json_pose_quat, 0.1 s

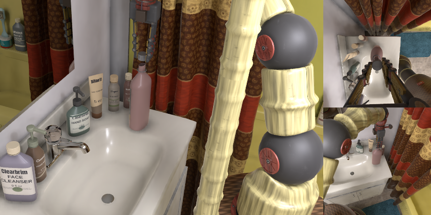R 677 194 305, 0 0 -100, -48 -88 0, 31. Camera -502 430 901, 80 -22 -56, -21 -97 8
{"arm": {"position": [0.677, 0.194, 0.305], "rotation": [0.002, 0.968, -0.249, 0.003], "gripper": 0.031}}

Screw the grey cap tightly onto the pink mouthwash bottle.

{"arm": {"position": [0.679, 0.194, 0.301], "gripper": 0.020}}
